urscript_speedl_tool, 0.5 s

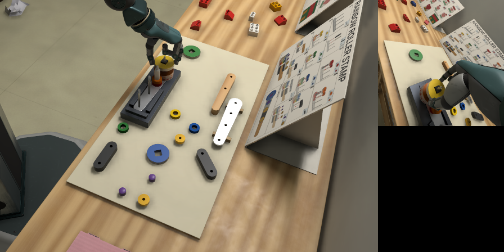R -1 677 772, 1 100 -4, 99 0 12, 34, tips 15 12 124, 15 77 125, 6 44 63. Base. Camera 763, 7 78 63, 100 -10 0

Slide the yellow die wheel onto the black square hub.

speedl(in_tool([0.001, 0.000, 0.029, 0.01, -0.02, -0.02]), a=5)
rq_move(150)
set_thumb([0.000, -0.033, 0.002])
set_index([-0.001, 0.032, 0.004])
set_middle([0.000, 0.000, 0.000])
set_base([0.000, 0.000, 0.000])
